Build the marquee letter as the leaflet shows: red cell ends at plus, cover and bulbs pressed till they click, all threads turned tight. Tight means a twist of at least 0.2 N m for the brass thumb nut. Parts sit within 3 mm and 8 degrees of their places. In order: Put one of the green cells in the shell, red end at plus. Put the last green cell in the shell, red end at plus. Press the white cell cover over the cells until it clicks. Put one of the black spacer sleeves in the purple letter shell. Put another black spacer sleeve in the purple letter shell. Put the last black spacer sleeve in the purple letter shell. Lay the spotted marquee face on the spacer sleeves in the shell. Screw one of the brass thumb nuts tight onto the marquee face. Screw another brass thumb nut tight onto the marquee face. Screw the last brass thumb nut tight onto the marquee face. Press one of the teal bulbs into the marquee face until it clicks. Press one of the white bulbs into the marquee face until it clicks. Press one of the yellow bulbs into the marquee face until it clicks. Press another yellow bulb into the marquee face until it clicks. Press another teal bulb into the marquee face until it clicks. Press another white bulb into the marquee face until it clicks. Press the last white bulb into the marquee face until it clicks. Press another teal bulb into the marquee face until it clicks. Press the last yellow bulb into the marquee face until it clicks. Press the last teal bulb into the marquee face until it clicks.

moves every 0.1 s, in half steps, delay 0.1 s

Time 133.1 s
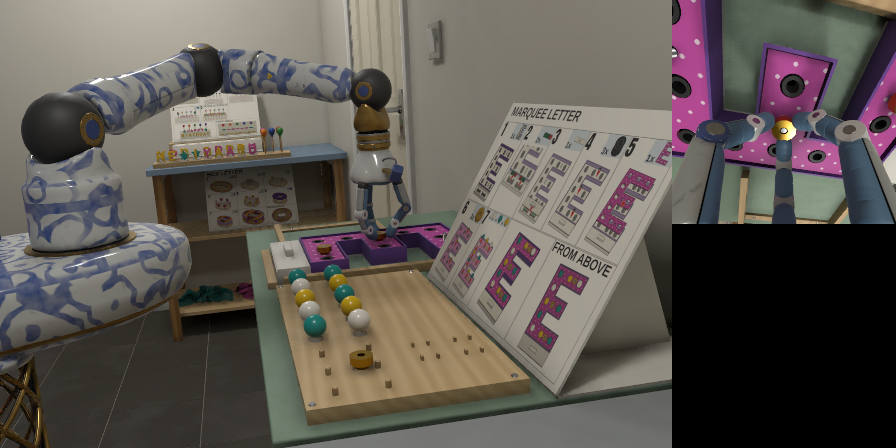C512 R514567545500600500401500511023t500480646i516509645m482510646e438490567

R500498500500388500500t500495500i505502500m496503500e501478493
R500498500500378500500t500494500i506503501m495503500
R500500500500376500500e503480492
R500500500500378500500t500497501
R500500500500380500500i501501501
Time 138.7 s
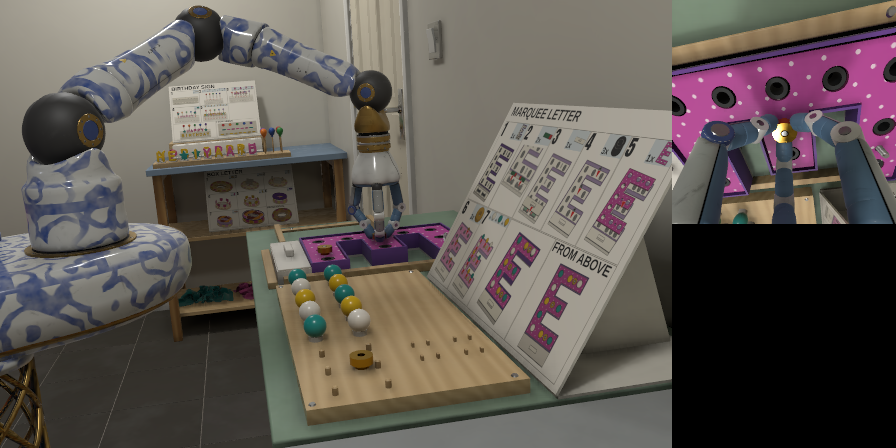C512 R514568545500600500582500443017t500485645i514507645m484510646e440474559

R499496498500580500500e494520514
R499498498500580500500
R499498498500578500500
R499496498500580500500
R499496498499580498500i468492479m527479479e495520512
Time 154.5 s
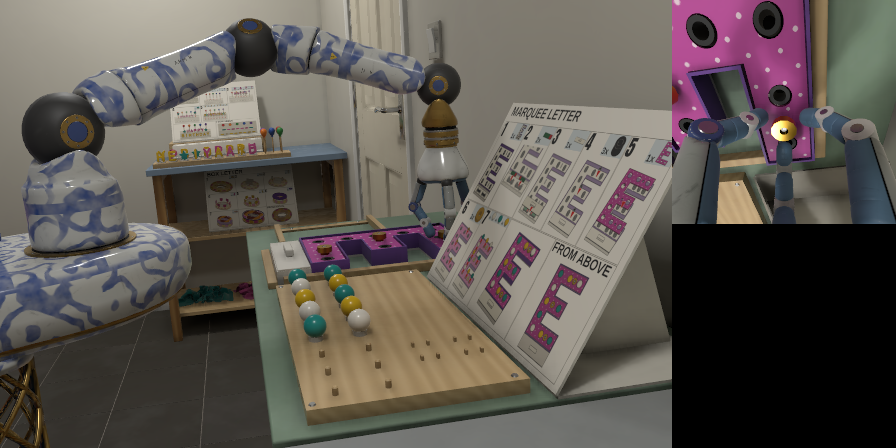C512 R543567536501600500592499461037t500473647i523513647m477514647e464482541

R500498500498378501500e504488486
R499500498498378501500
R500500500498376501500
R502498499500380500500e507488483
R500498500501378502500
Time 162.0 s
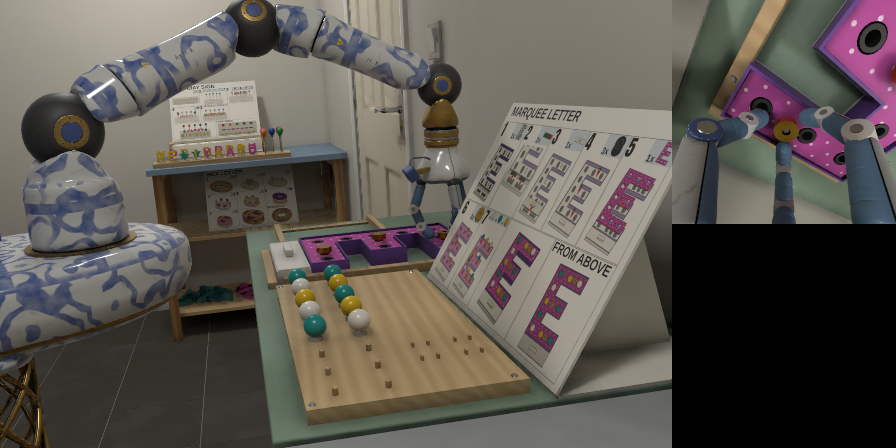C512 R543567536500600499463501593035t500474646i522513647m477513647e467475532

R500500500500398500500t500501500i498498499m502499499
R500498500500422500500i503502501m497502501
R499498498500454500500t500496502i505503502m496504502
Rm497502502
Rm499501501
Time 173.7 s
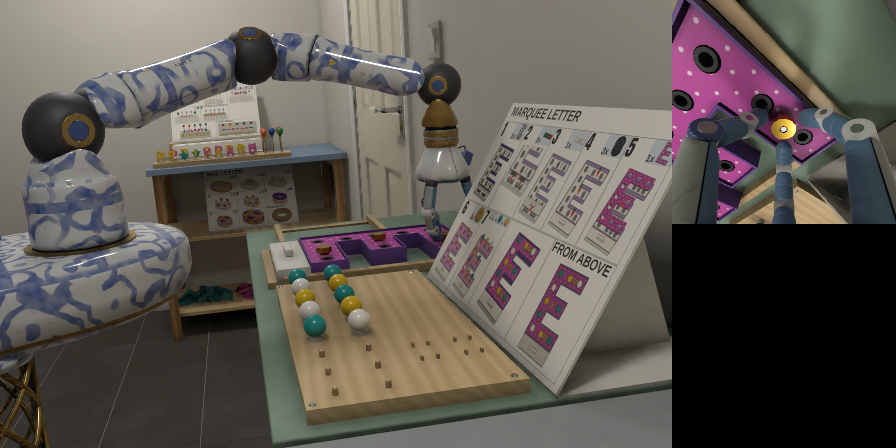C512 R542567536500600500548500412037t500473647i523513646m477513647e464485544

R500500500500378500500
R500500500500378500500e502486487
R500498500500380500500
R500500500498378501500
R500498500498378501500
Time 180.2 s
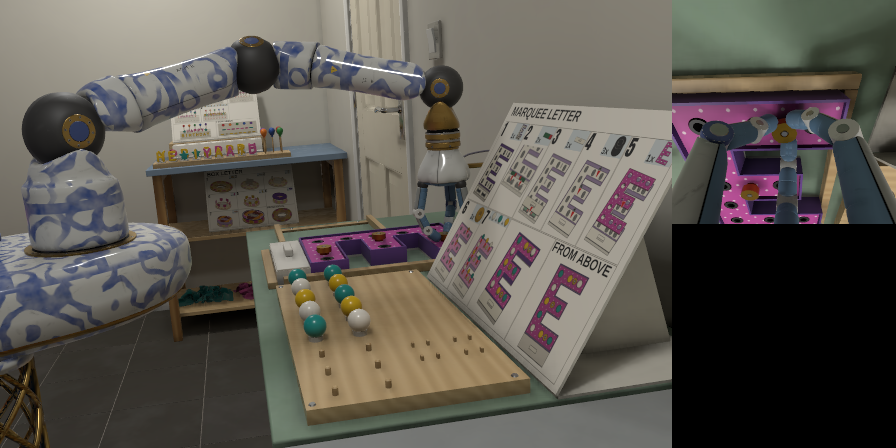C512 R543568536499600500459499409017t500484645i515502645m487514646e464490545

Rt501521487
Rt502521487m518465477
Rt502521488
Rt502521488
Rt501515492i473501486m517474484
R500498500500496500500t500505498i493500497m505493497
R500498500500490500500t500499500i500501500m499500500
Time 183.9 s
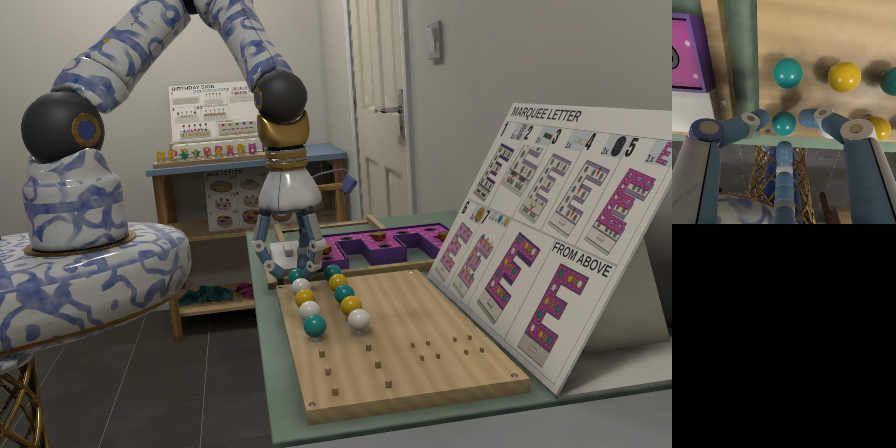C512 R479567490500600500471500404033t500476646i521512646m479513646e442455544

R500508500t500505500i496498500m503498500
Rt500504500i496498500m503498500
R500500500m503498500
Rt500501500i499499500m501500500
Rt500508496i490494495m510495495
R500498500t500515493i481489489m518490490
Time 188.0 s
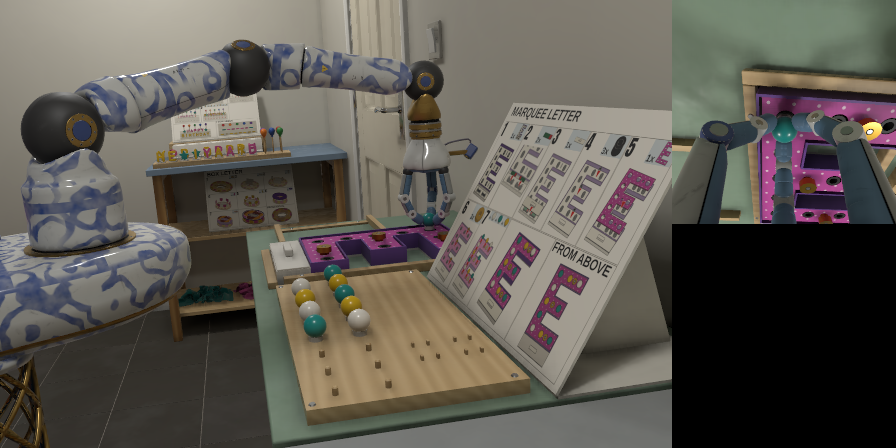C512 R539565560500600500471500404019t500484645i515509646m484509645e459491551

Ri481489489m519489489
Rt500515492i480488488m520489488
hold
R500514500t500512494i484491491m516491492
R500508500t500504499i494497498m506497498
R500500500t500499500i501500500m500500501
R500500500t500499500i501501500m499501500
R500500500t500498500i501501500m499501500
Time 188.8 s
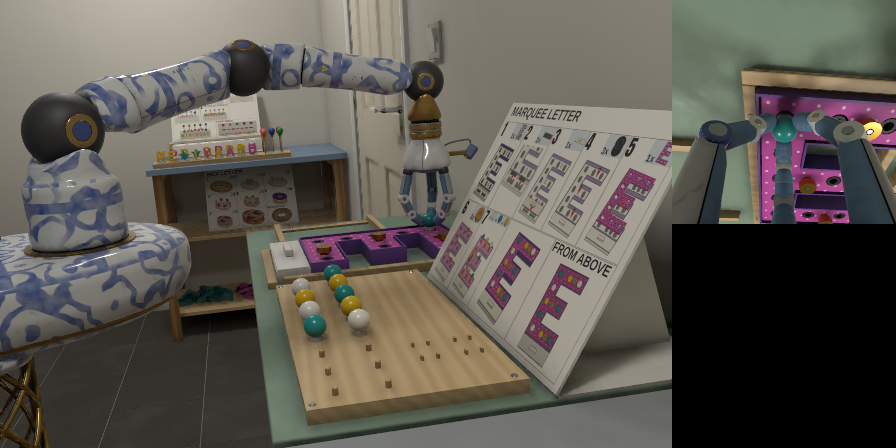C512 R539565560500600500471500404022t500482646i516510646m482510646e459491551

R500490500t500498500i502501500m498501500
R499480498t500496500i503502500m497502500
R494464492t500496500i503502500
R488456481i503501500e483474507
R473462462t500497501i503501501m499501501
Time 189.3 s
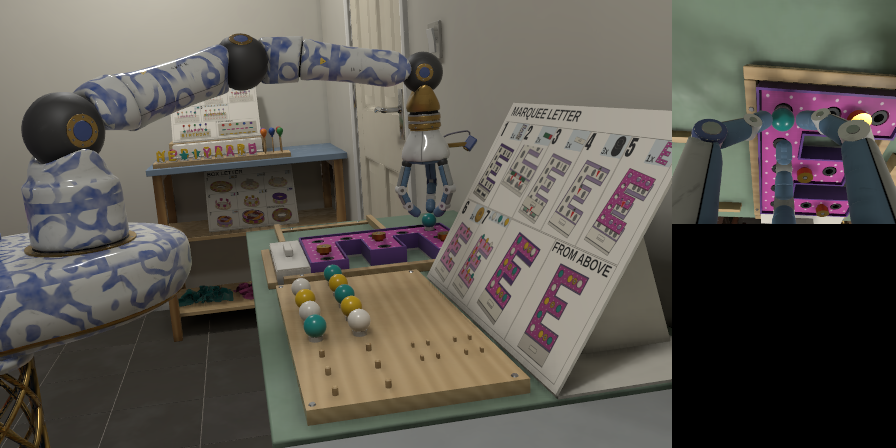C512 R538560559500600500470500404030t500477646i520512646m479512646e459488551

R460476442m499501501
R445490421t500498500
R435496407i501501500
R430500401t500499500e459454508
R428500398e465458503
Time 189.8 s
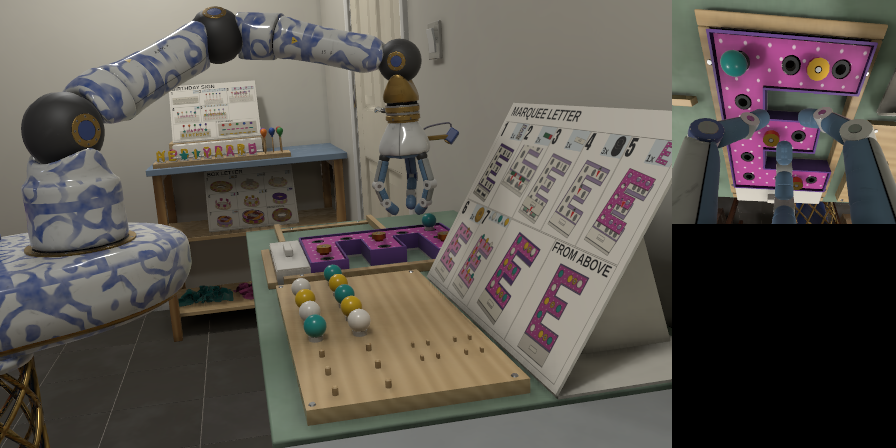C512 R526556540501600501470501404035t500475646i522513647m478513647e449476554

R428500398e472460494
R429500399e480462488
R428500398e486462482
R428500398e491464478
R429500399e498468474
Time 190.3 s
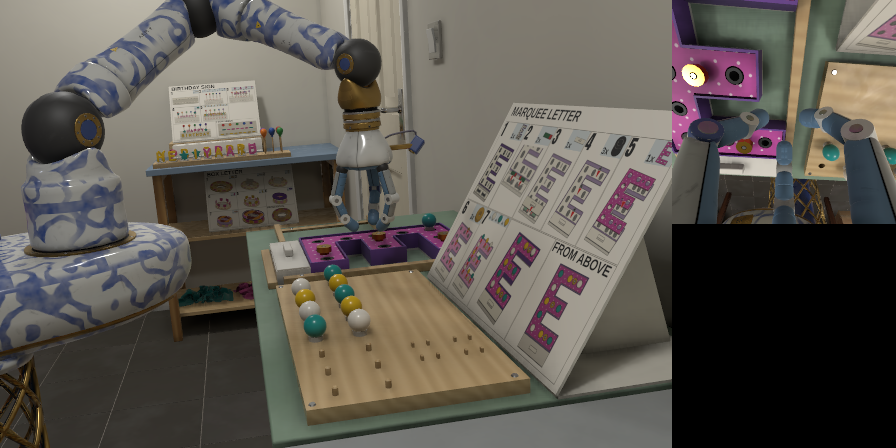C512 R507556514501600501471501404035t500474647i522513647m478513647e442464552

R428502398e504468469
R431506399e511472465
R432514400e518478461
R438520408e524486460
R447524421e528492463
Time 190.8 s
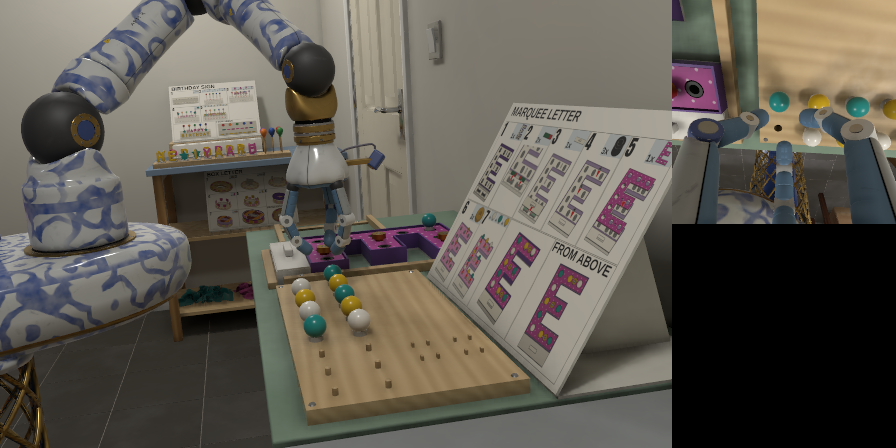C512 R489558488501600501471501404035t500474647i522513647m478513647e443456543

R463518447e524498472
R479512468e516500483
R490506485e508502494
hold
hold
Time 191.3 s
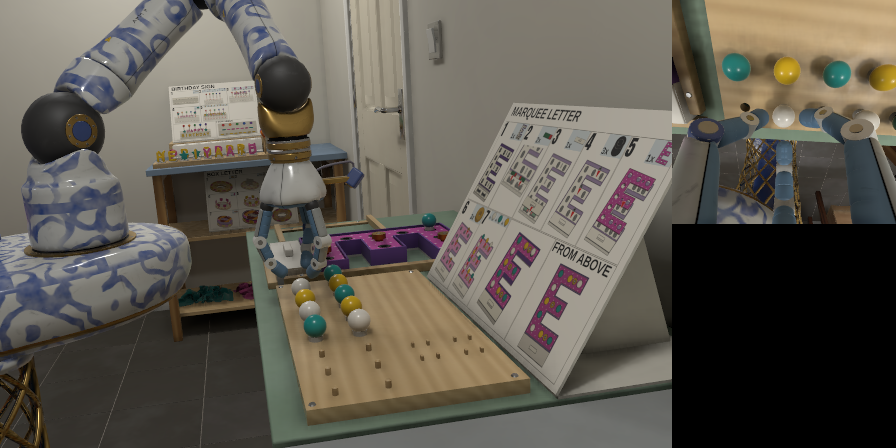C512 R482562477500600500471500404035t500474647i522513647m478513647e448454536

hold
R500508500
R500516500
R500522500
R500522500t500503500i498498500m502498500
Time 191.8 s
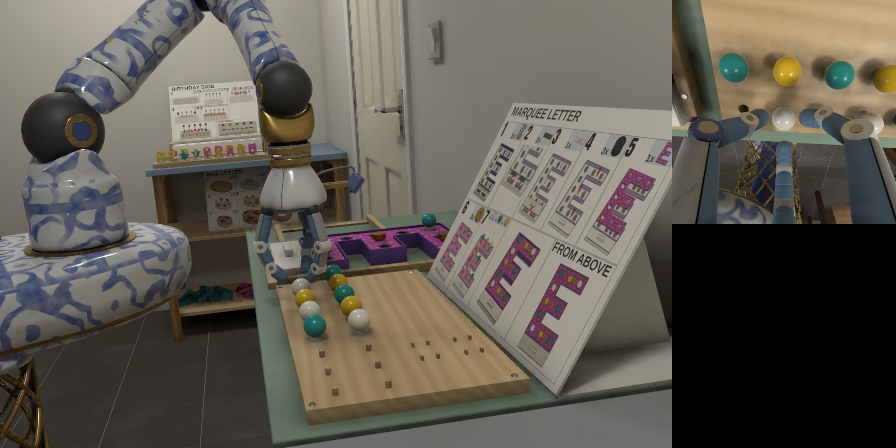C512 R482564477500600500471500404035t500474647i522513647m478513647e449455536

R500522500t500505500i496497500m504497500
R500516500t500505500i496497500m505497500
R500510500t500505500i495498500m505497500
Rt500501499i498499499m502499499
Rt500506497i492495496m508495496
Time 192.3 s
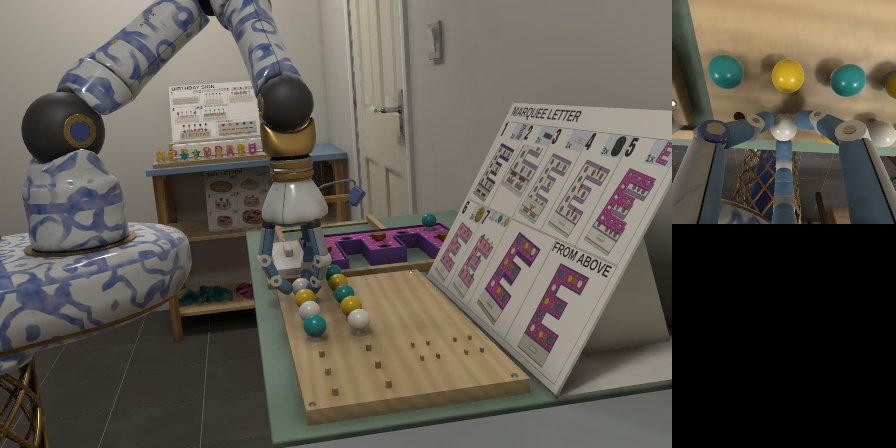C512 R482568478500600500471500404024t500480646i517510647m483510647e452457535

Rt500511495i486492492m514492492
Rt500512495i485492492m516491492
R500498500t500513494i484491491m517490490
R500486500t500513494
R500472500
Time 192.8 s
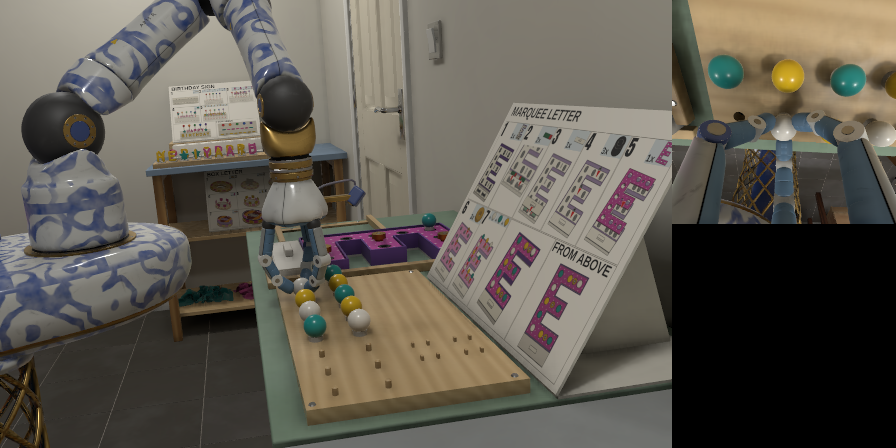C512 R482568477500600500471500404019t500482645i515509645m485509645e452457535

R501454502
R506442511e466480513
R515444528t500514494i483490491m517489490e463488524
R527458551t500516492i481489488m520488487e463498533
R544476579t500518491i478488487m522486486e468512542
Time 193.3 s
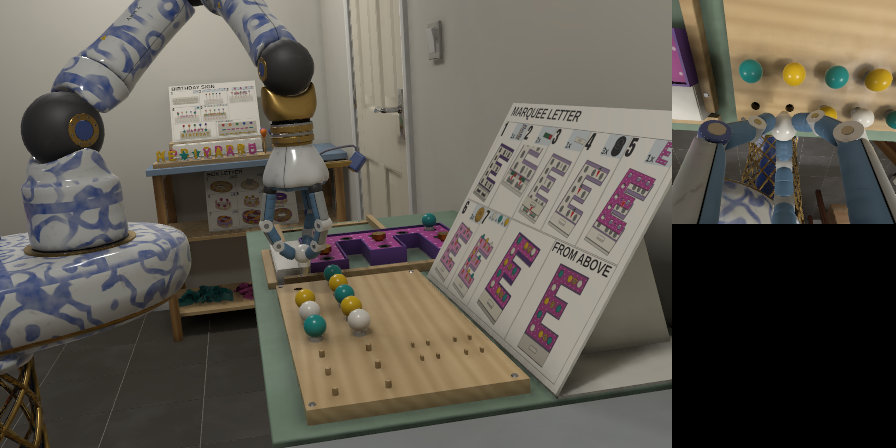C512 R484555481500600500470500404019t500482646i515508645m485509645e444453538

R557490599t500519490i478487485m523486484e473524548
R562498614t500518490m523486485e480530549
R563500616i479487486e485532544
R563500616e490534537
R566500617e496536531
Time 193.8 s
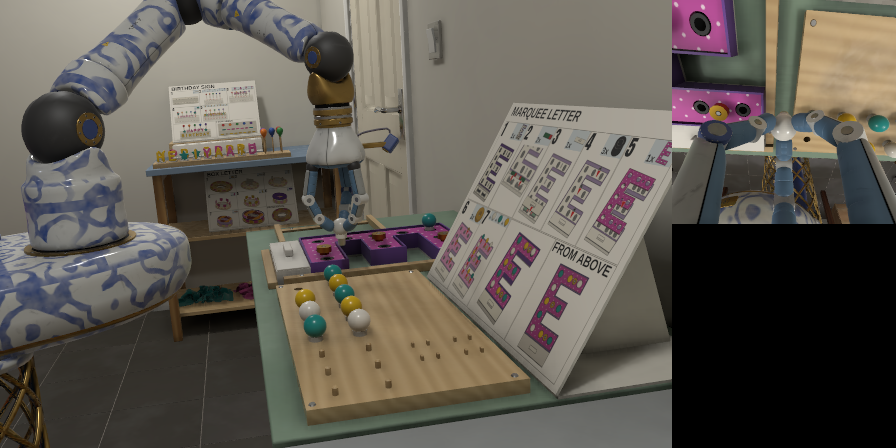C512 R499553509500600499471499404018t500483645i515508645m485509645e437459551

R564500618e504536525
R564502618e511538521
R566508617e519546519
R564514613e528550515
R559524604e530550509
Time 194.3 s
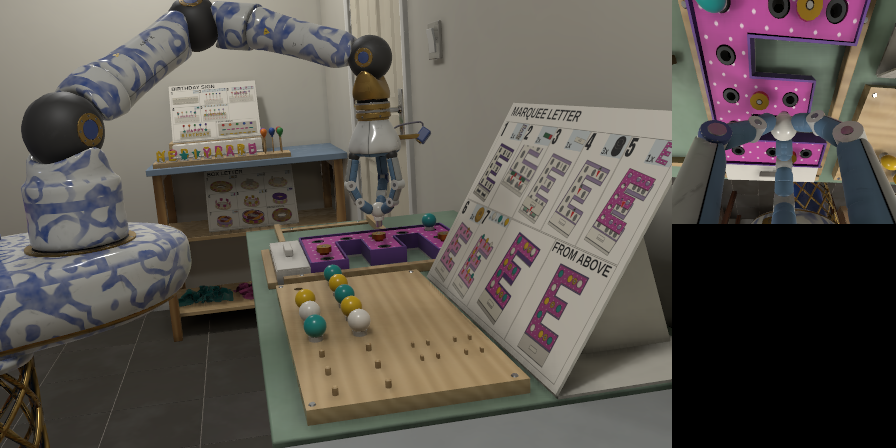C512 R515554539499600499471498404018t500483645i515508645m485509645e439470558

R550530591e530548505
R538524564e525538500
R523516540
R512508519
Rt500515492i481489489m519487488
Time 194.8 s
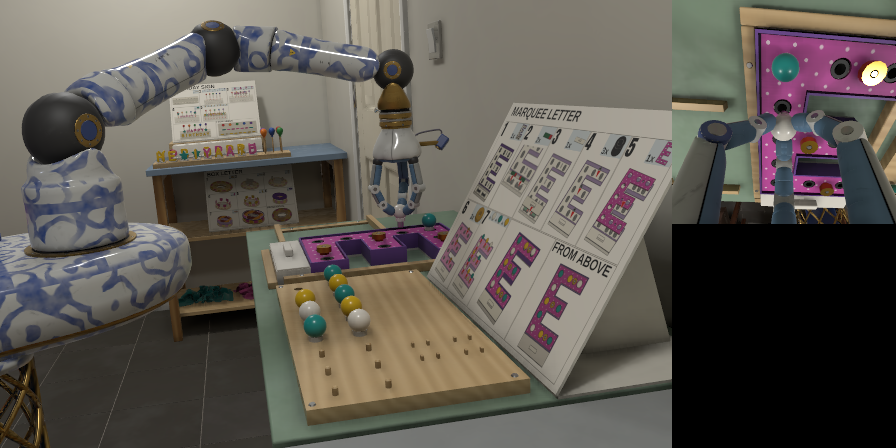C512 R525560557500600499471499404018t500483645i515508645m485509645e446481559

Rt500512494i485492492m514490491
R500498500502500499500
R500500500m515490491
R499504498503500496500
R498508496503500494500
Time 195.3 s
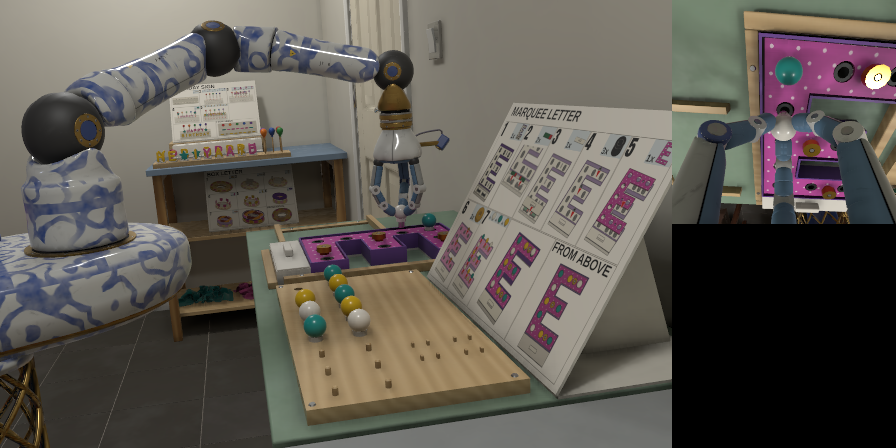C512 R526560558500600500471500404019t500482645i515509645m485508646e446481559

R496514497502500495500
R497518499
R502520499
R502520499
R500522500
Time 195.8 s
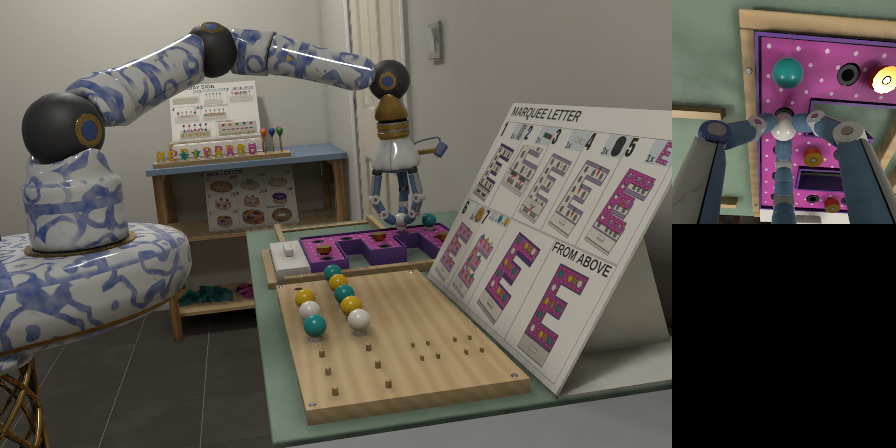C512 R525564557503600501470502404019t500482645i515509645m485508646e445481560

R500520500
R500520500t500515492i482489489m519488488
Rt500519490i479487486m522486485
Rt500522488i474485482m527485481
Ri473485481m528485481
R500514500t500517492i479488487m522488487
R500508500t500506498i493496497m508495497
R500500500t500499500i501500500m499500500
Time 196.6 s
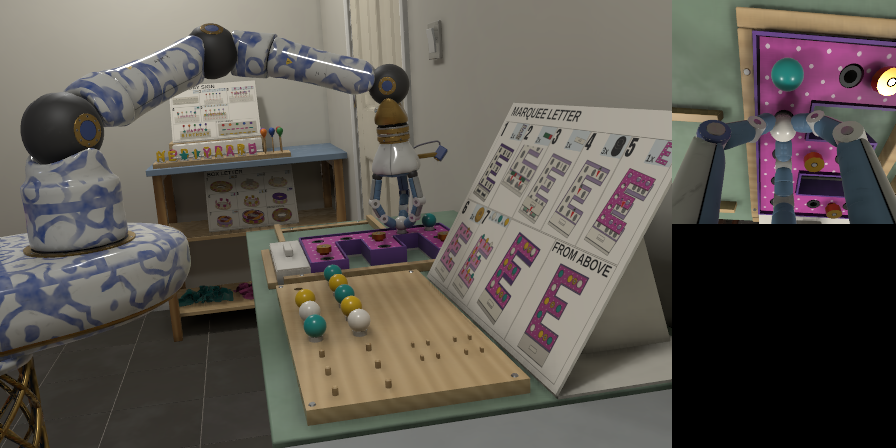C512 R525566557504600502471503404018t500482645i514508645m485508645e445482560

R500500500t500499500
R500500500t500498500i501501500m499501500
R500490500t500498500i502501500m498501500
R499476498
R495462487t500498500i503502500m497502500e492482497
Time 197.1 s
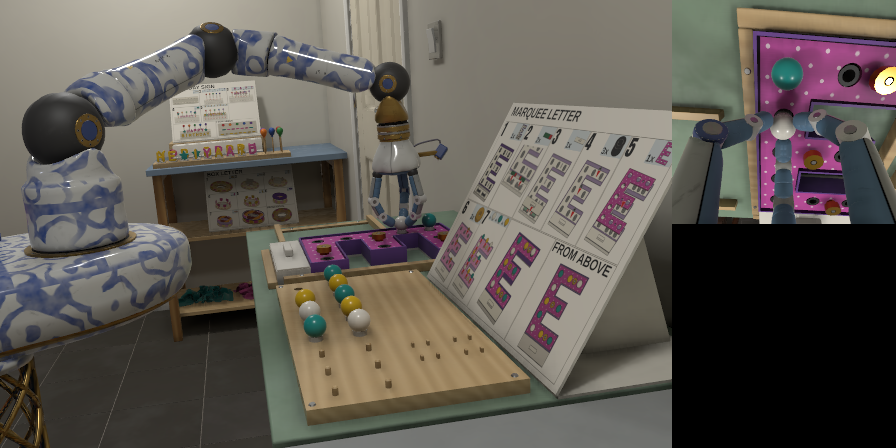C512 R525564557503600501470502404024t500479646i517510645m482509645e445482560

R490454472t500497501i504502501m497502501e487474498
R478464446i504502501m497502501e486466494
R469480419t500498501i503502501m498502501e486464491
R459492397499500503500t500498500
R455498384m499501500
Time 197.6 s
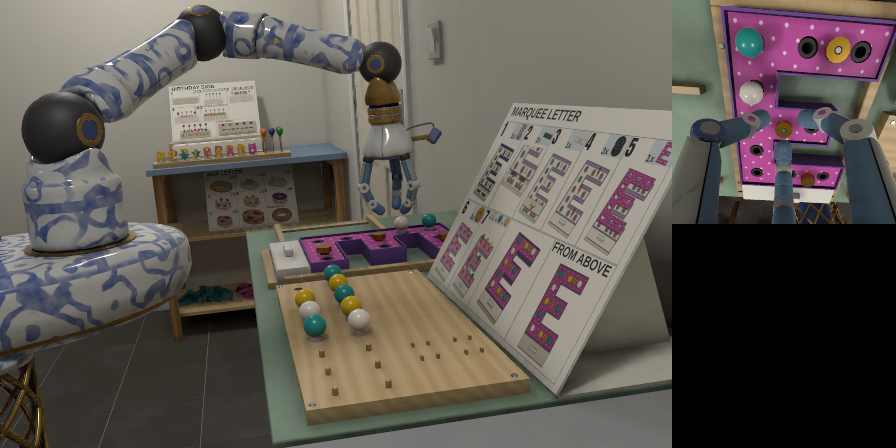C512 R519556541503600502471503404033t500475647i522512646m479512646e441472558

R451500377
R451500377497500504500e507470474
R450500375e515476472
R452502374
R451506377
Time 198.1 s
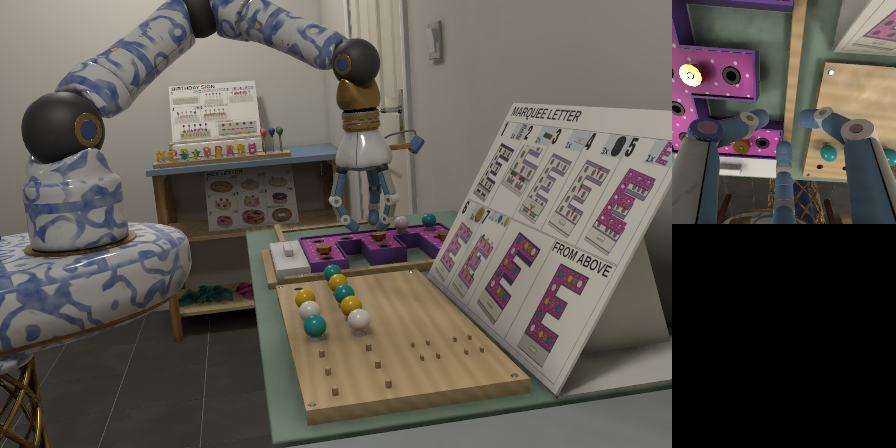C512 R506556508502600502470502404035t500474646i522513646m478513646e443463550

R452512378497500504500
R457520387e538496457
R464524406e540504463
R474522433
R482514457
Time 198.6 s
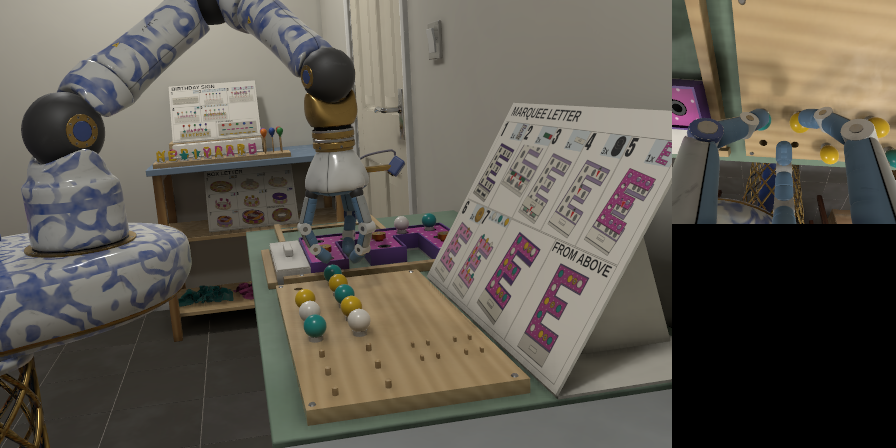C512 R496560484501600501470501404035t500474646i522513646m478513646e451460540

R492508480
hold
hold
hold
R500506500
R500514500
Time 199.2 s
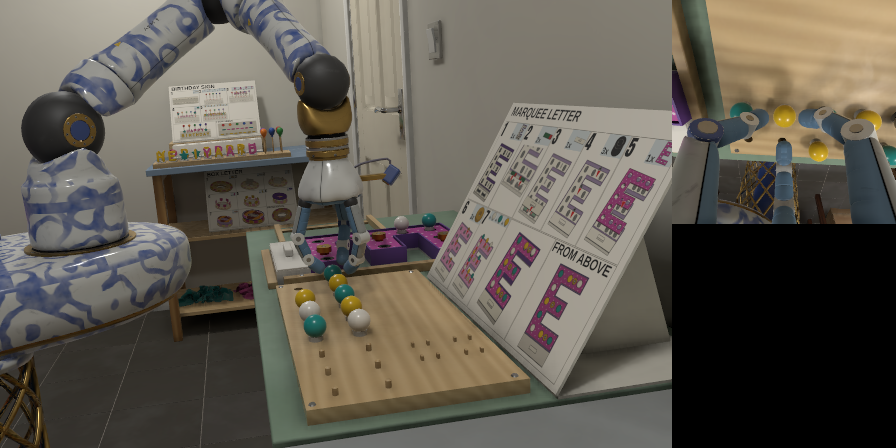C512 R495562480500600501471501404035t500474646i522513646m478513646e453460537

R500522500
R499524498498500501500t500502500i499499500m502499500
R500522500t500504500i497498500m504498500
R501516502t500504500
R500508500t500504500i497498500m504498500
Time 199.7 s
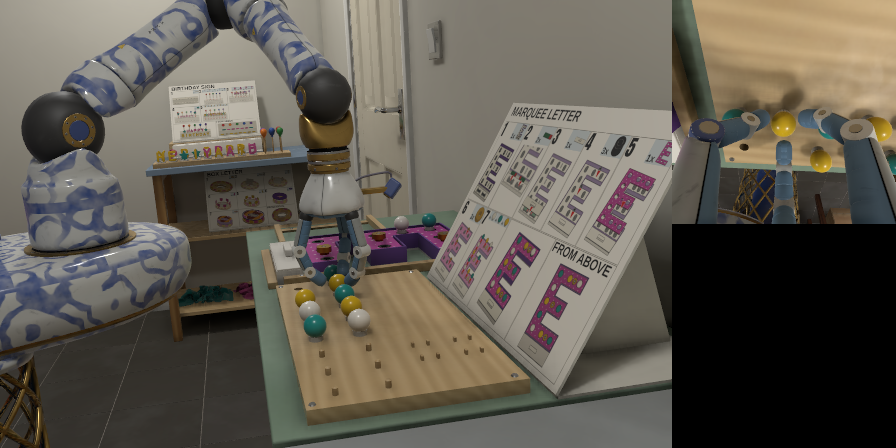C512 R495567480500600500470500404032t500476646i521512646m480512646e456463537

Rt500504500i497498500m504498500
Rt500504500i497498500m503498500
R500500500t500502499i498499499m502498499
Rt500509496i488494494m512493494
R500498500t500516492i480488488m521488487
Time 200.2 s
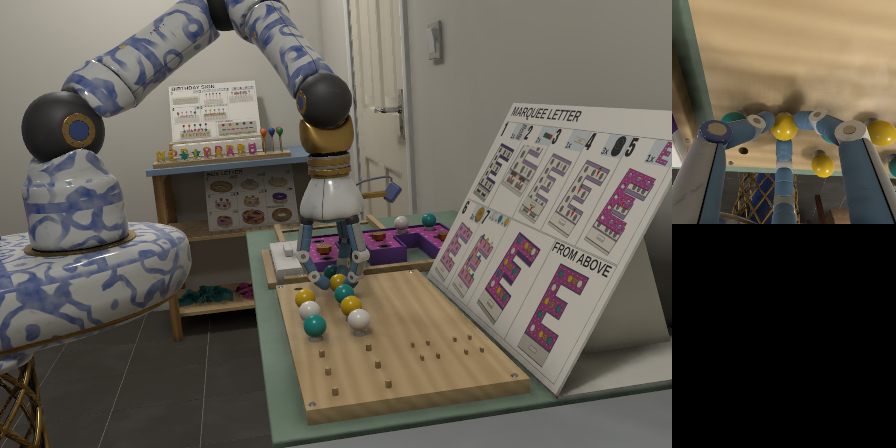C512 R495568480500600500470500404023t500481647i518510646m483510647e456463537

R500490500t500519490i477486485m524486484
R500476500
R501460502i478488486m522487485
R503448505
R513448516500496500500t500517491m521487486e476486510
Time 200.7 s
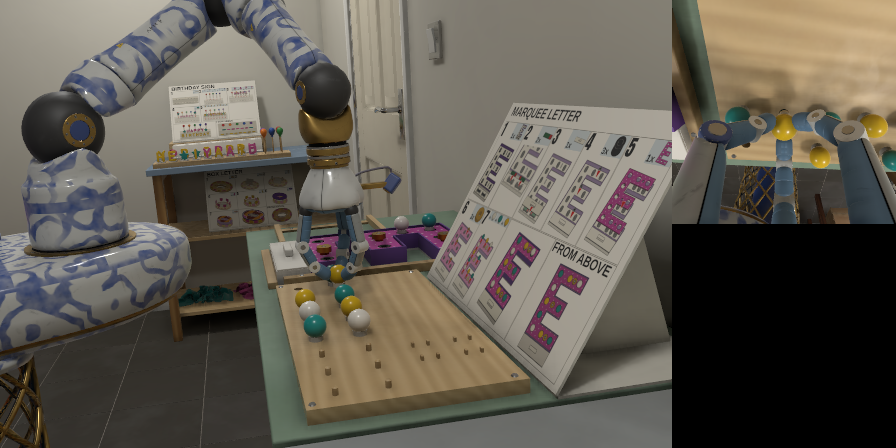C512 R495563480500600500470500404018t500482645i516509645m486508645e454461537

R525456534500492500500
R541474557501488502500
R555488575501486502500
R564496588500484500500e497524529
R568498595502482499500e500528530
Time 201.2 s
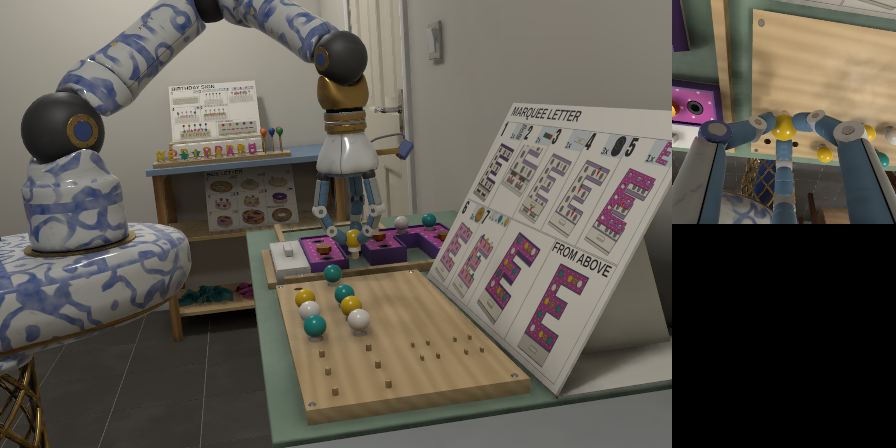C512 R503554491500600500478500402018t500482645i515509645m486508645e449460542

R570500599502480499500
R572502598502480499500
R572500598502482499500
R573502600501482497500e521540509
R572506598501480497500e526546507
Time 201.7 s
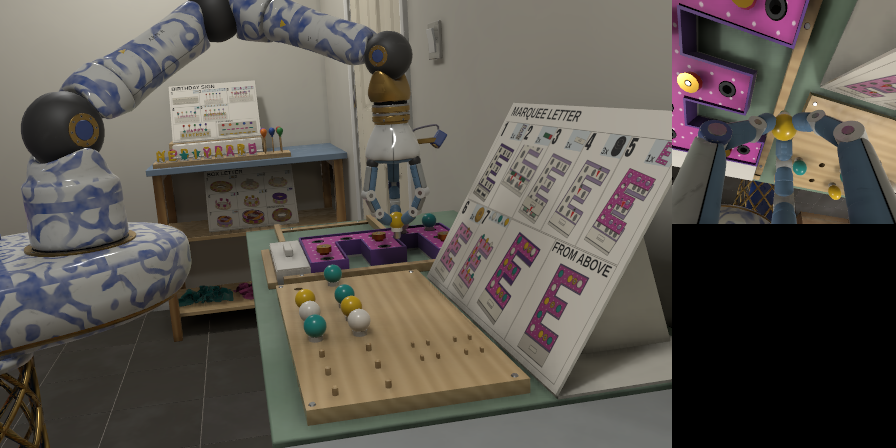C512 R521554517499600500495500400018t500482645i515509645m486508645e451468547

R571514596502480499500e533550498
R563520585502484499500e536550495
R552524570504486498500
R537520548503490496500
R524514528503494496500
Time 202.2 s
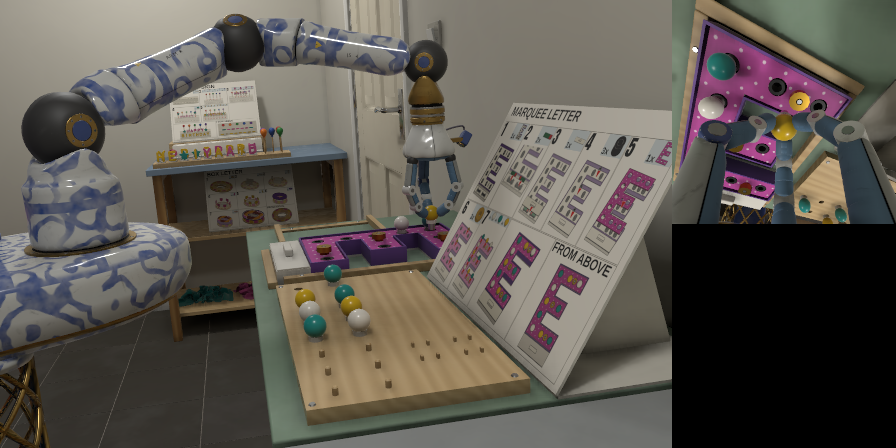C512 R538558540499600499511499401018t500482645i515509645m486508645e459481547

R512506514
hold
hold
hold
R499502498503500501500
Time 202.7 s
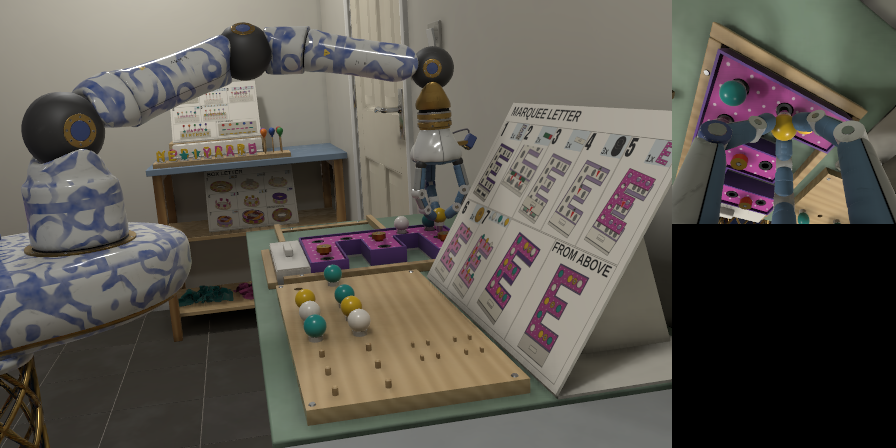C512 R541560544500600500513500401018t500482645i515509645m486508645e461484546

R499508498
R499514498
R500518500
R500522500
R500522500
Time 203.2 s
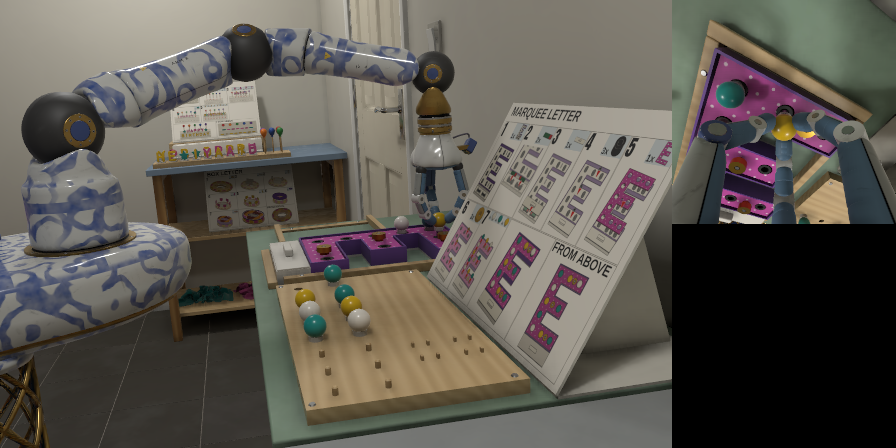C512 R541563544500600501513501401018t500482645i515509645m486508645e461485546

R500520500i479487487
R500520500
hold
R500518500t500518490i477487485m523487484
Rt500519490i476487484m524486484
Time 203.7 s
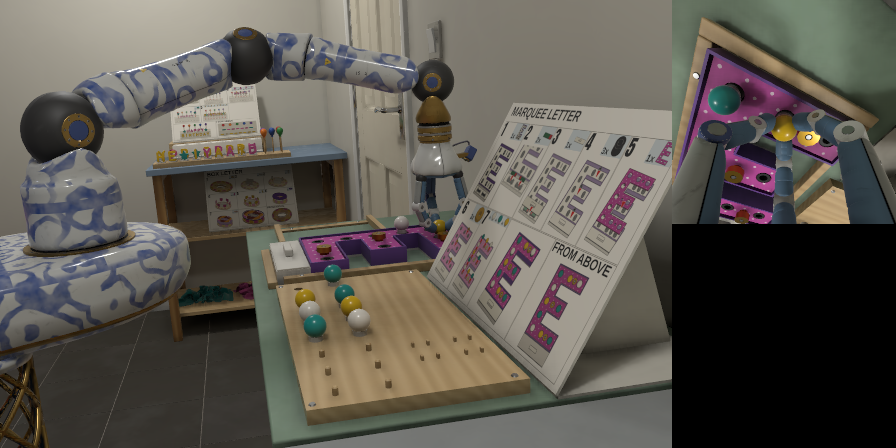C512 R541566544501600501513501401018t500483645i515509645m486508645e462486547

Rt500519489m524486483
R500514500t500516492i480489488m520488488
R500508500t500505498i493496497m507496497
R500500500t500499500i501500500m499500500
R500500500t500499500i501500500m499501500
R500498500t500498500i501501500m499501500
R500490500t500498500i502501500m499501500
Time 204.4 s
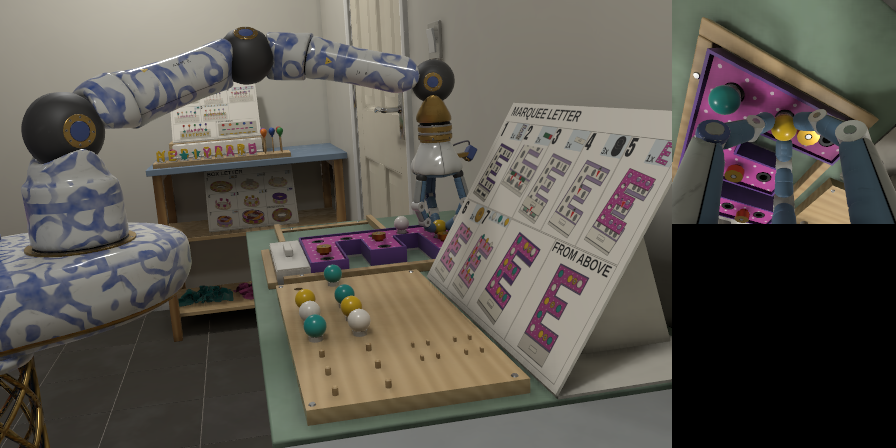C512 R541566544500600501513501401022t500481645i517510645m484509645e462486546

R498478496m499501500
R489462483t500498500i502501500m497502500
R475454466t500497501i503502501m496502501e479464507
R459464443t500497501i503502501m496502501
R442482424t500497501
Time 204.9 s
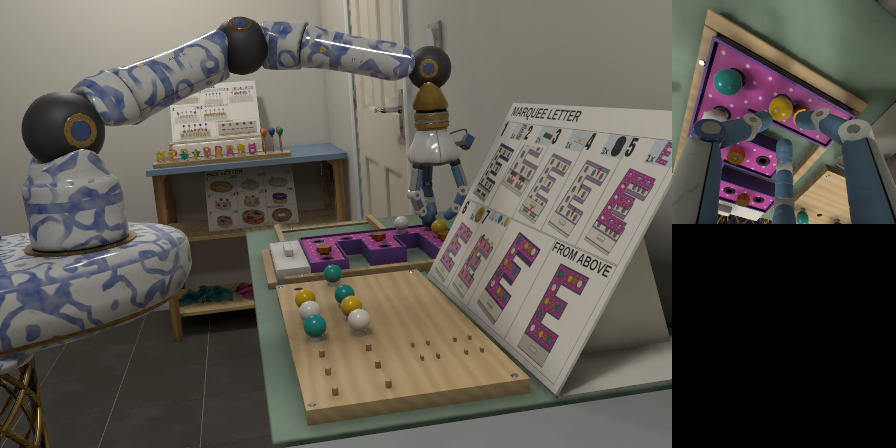C512 R539559540500600501513501401028t500477646i520511645m481511646e459480547

R431492407m498501500
R426498399e471454497
R424500395t500499500i501501500e476458492
R423500396e481460485
R423500396
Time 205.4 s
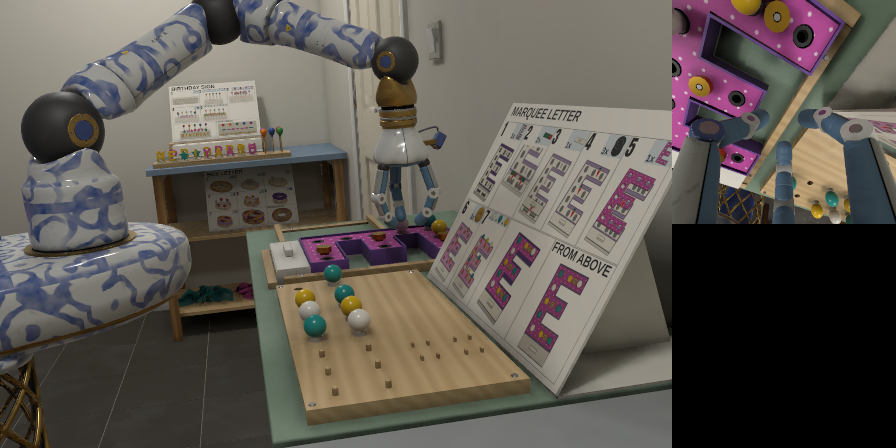C512 R521556517501600502513502401034t500475647i522513646m478513646e451467546

R423500396
R424500393496500502500
R424500393e502470465
R422506394e509478461
R424512395e516480453
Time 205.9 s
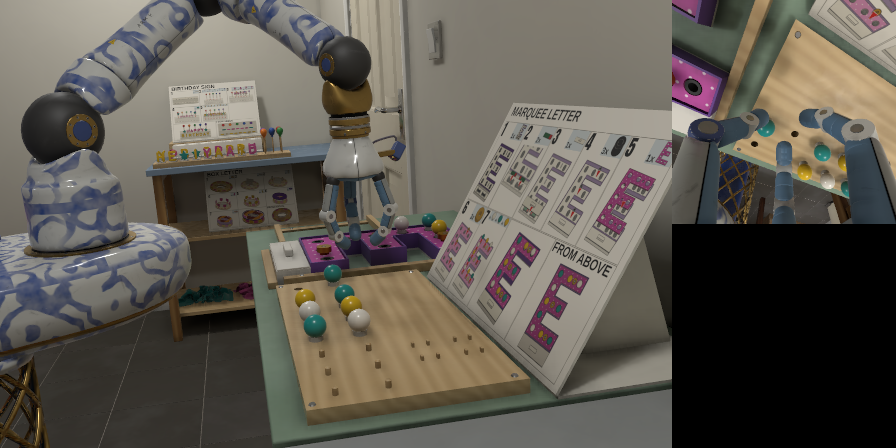C512 R501556489501600501514501401035t500474647i522513646m478513646e449456538

R431518403e522486452
R442522420
R459522443
R474514464
R486506482
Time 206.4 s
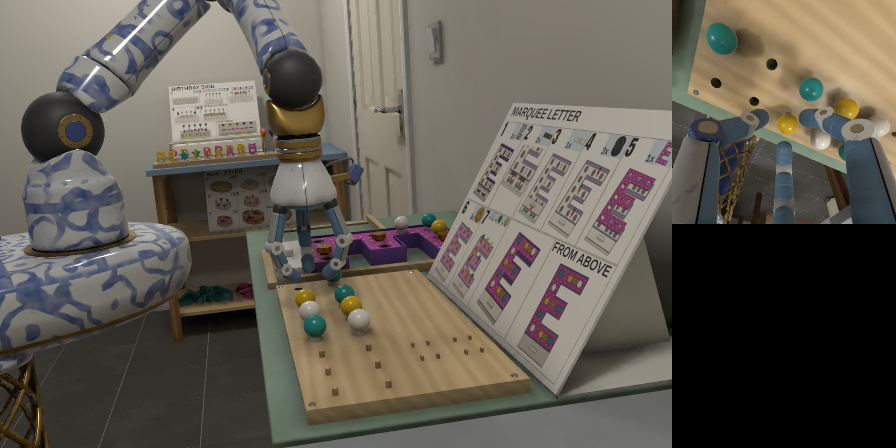C512 R485561467500600501514501401035t500474647i522513646m478513646e454453526

hold
hold
hold
hold
R502508499
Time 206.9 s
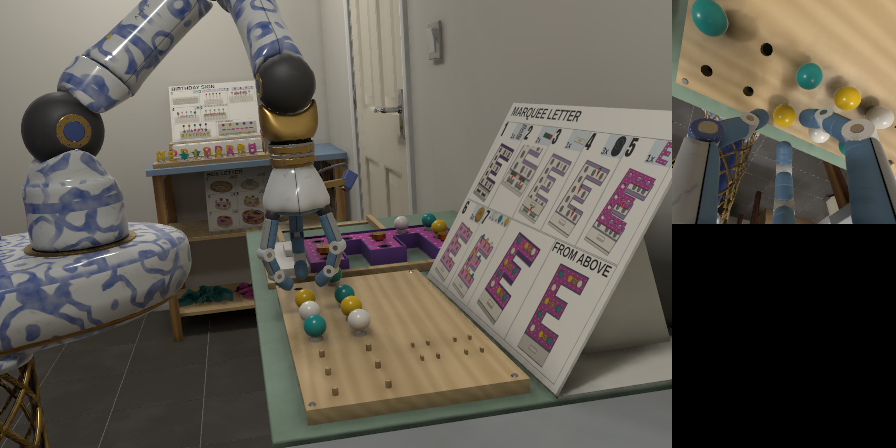C512 R483562465500600500513500401035t500474647i522513646m478513646e454453524

R502516499
R500522500
R500524500t500503500i499499500m501499500
R500522500t500505500i497498500m503498500
R500516500t500505500
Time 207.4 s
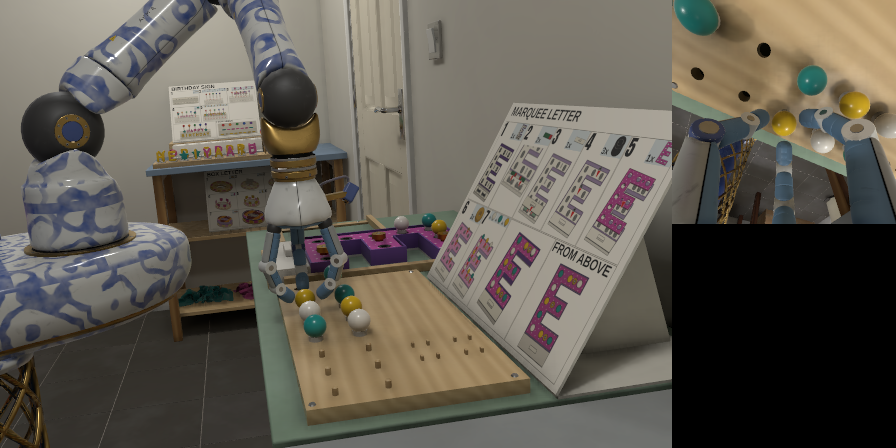C512 R483567465500600500513500401034t500476647i522513646m478513646e457455523

R500508500t500505500i497498500m503498500
Rt500504500i497498500m503498500
R500500500i497498500m503498500
Rt500499500i497498500m503498500
Rt500507497i493496497m508496497
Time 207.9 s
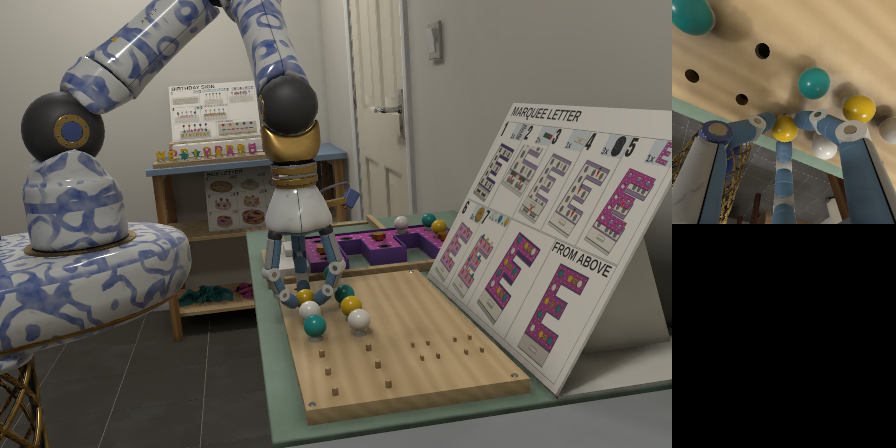C512 R483568465500600500514500401024t500481647i518510646m482510647e458455523

R500498500t500514493i485492491m515491491
R500488500t500518491i481489488m519489488
R500476500t500515493i483490490m518489489
R501458502t500512494i486492492m515491491e478486514
R503444505i486492493m514491492
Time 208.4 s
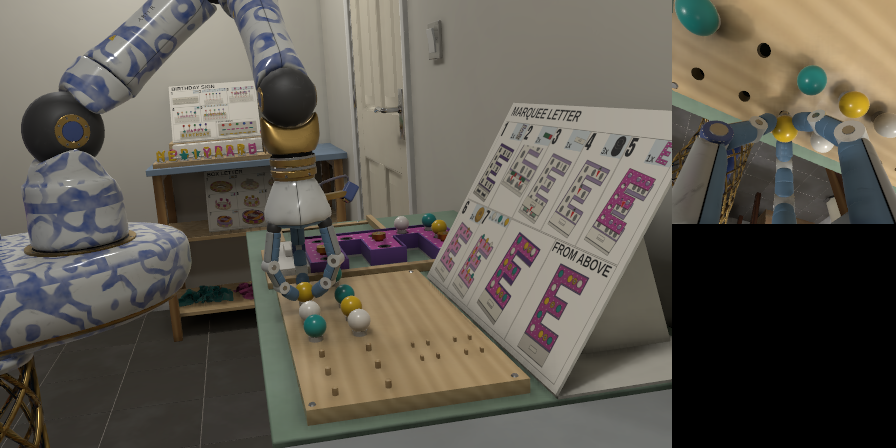C512 R483565465500600500513500401019t500483646i516509645m484510646e457454523

R508444523t500513494i485492492m515490491
R513452543t500515493i483490490m518489489
R522470572t500516491i480489488m520487487
R530486595t500517491m521487486
R534494608m520487487e464516564
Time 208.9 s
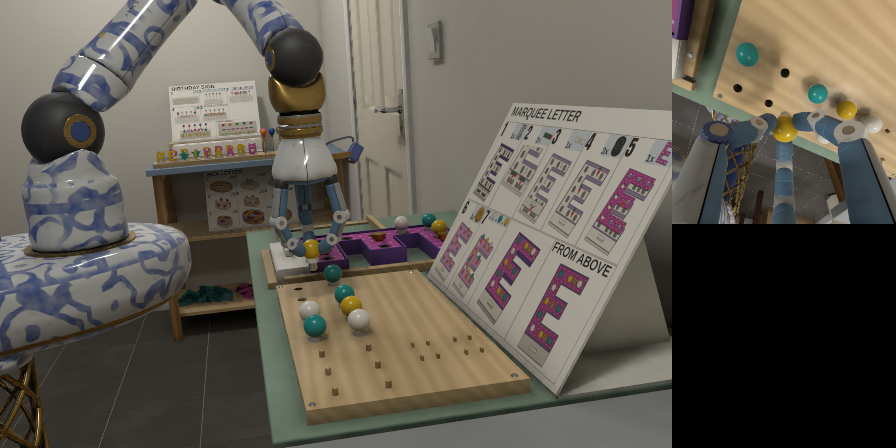C512 R487553476500600500513500401019t500484645i516509645m484510646e446450531

R537498614
R537500618
R537500618
R537500618
R537500618e478530543
